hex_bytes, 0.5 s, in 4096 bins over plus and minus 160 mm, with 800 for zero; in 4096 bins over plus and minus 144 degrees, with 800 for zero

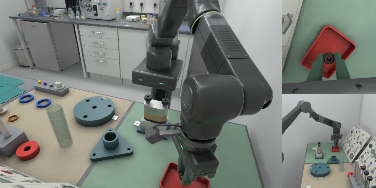R 111 372 223, 0 100 0, -18 0 98, 20. Base. Camera 1279, 1 54 84, 100 -2 0

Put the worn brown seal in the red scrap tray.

7FC8009CF800800800DF3800800800
